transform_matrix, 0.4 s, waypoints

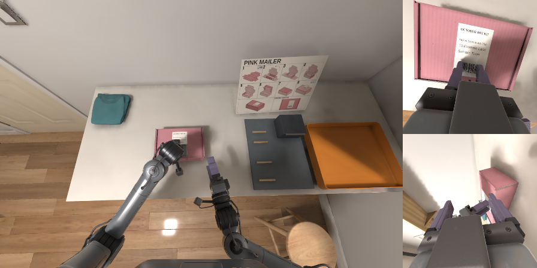R 337 -38 163, 95 25 -17, -17 -1 -99, 85. L 426 108 89, 34 1 -94, 3 -100 0, 34. Base. Head 0 69. Camera 216 0 825, 36 0 -93, 0 -100 0
right matrix: 0.246 -0.170 0.954 0.337 -0.969 -0.013 0.248 -0.038 -0.030 -0.985 -0.167 0.163; gripper: 0.085
left matrix: 0.940 0.033 0.339 0.426 0.031 -0.999 0.010 0.108 0.339 0.001 -0.941 0.089; gripper: 0.034
base: 0.000 0.000 0.000
head: 0.001 1.199

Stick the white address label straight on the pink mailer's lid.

right matrix: 0.246 -0.170 0.954 0.337 -0.969 -0.013 0.248 -0.038 -0.030 -0.985 -0.168 0.163
left matrix: 0.928 0.034 0.371 0.410 0.031 -0.999 0.013 0.142 0.371 0.000 -0.929 0.125; gripper: 0.074
